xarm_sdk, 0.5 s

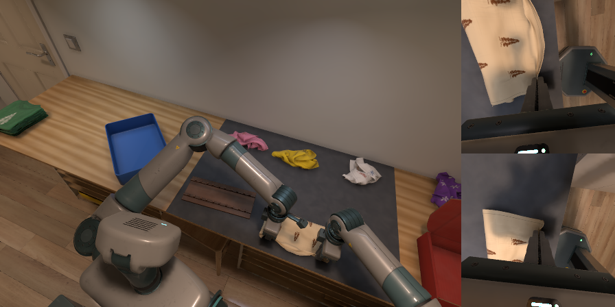R 461 -372 920, 0 0 -100, -99 -15 0, 3. L 432 -183 919, 0 1 -100, -99 -14 0, 3. Base. Camera -1 -242 1820, 59 33 -74, 52 -85 3
right.set_servo_cartesian([461.4, -371.8, 919.9, 179.9, 0.2, -81.6])
right.set_gripper_position(17)
left.set_servo_cartesian([431.9, -183.4, 918.6, 180.0, 0.6, -81.8])
left.set_gripper_position(19)
base.move(0.0, 0.0, 0.0)

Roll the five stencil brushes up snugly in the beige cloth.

right.set_servo_cartesian([461.8, -372.0, 919.7, 179.8, 0.2, -81.6])
right.set_gripper_position(51)
left.set_servo_cartesian([432.7, -183.7, 918.7, 180.0, 0.6, -81.8])
left.set_gripper_position(52)
